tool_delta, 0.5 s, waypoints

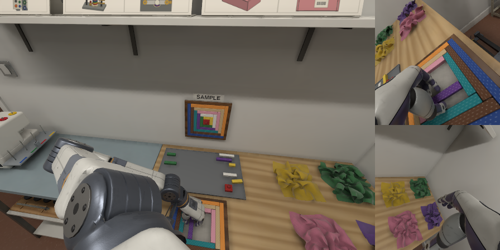R 448 216 224, 0 100 0, 86 0 52, 96, tips 15 -12 123, 21 106 124, 4 106 125, -13 107 122, -28 104 102. L 18 710 303, -12 99 2, -98 -12 14, 14, tips 15 -26 124, 15 -67 126, 7 -43 72, -10 -41 64, -22 -41 57. Base. Camera 739, 0 58 81, 100 0 0

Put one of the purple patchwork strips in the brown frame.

R500501500 L500513497473499501499t500499500i500500500m500499502r500500501l501501502
